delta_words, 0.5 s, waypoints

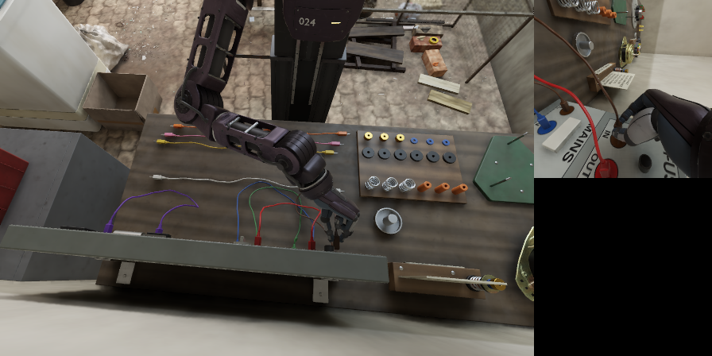R 128 522 72, -4 65 -76, 100 -1 -5, 1, tips 13 30 104, 13 49 105, 6 38 53, -8 36 46, -19 35 42. Base. Camera 739, -2 93 36, 100 3 0

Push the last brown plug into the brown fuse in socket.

R left 1 near 13 tipaway 0 close 1t502513496i502488496m500500500r500500501l500500500 B500500500
